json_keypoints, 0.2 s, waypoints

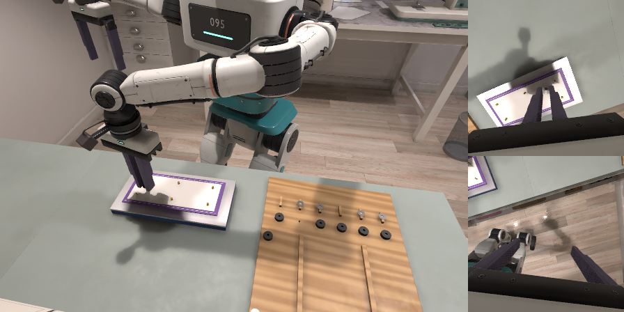R 299 -329 230, 0 0 -100, 0 -100 0, 128. L 511 33 76, -1 0 -100, 16 -99 -1, 17. Base. Camera 766 479 587, -61 -42 -67, -57 82 0
{"right": {"points": [299.2, -329.3, 349.9, 299.4, -255.4, 229.8, 299.2, -403.4, 229.9]}, "left": {"points": [512.7, 32.2, 195.6, 514.0, 14.5, 75.5, 508.0, 50.9, 75.7]}, "base": [0.0, 0.0, 0.000]}

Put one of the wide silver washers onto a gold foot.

{"right": {"points": [299.3, -329.6, 349.6, 299.5, -255.5, 229.7, 299.3, -403.5, 229.5]}, "left": {"points": [528.2, 10.6, 185.6, 530.5, -4.8, 65.6, 525.5, 25.8, 65.6]}, "base": [-0.2, 0.0, 0.000]}
